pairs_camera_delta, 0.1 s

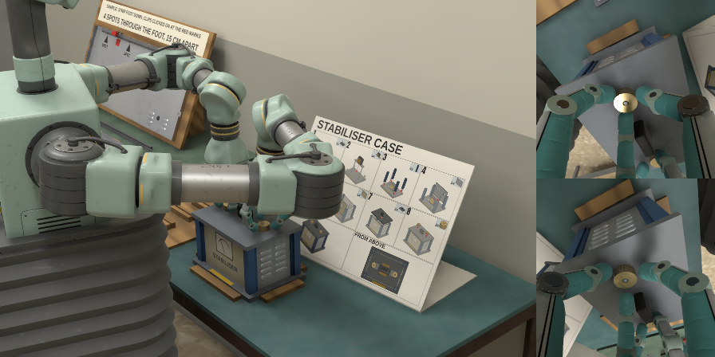R -9 84 1670, -10 83 55, -95 -24 20, 33, tips 0 -25 146, 21 12 147, -21 13 146. L -83 48 1759, 3 91 41, 73 -30 61, 26, tips 0 21 147, 18 -10 147, -19 -11 147. Base. Camera 909, -3 -91 -41

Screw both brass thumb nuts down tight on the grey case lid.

R: position x=+0 y=+0 z=+0 grip=-1 thumb thumb_x=+0 thumb_y=+1 thumb_z=+0 index index_x=+0 index_y=+0 index_z=+0 middle middle_x=+0 middle_y=+0 middle_z=+0 | L: position x=+0 y=+1 z=+0 rotation rx=+0.1 ry=+0.3 rz=-0.1 grip=-19 thumb thumb_x=+0 thumb_y=-4 thumb_z=+0 index index_x=-4 index_y=+2 index_z=+0 middle middle_x=+4 middle_y=+2 middle_z=+0 | base forward=+0 left=+0 turn_left=+0.0
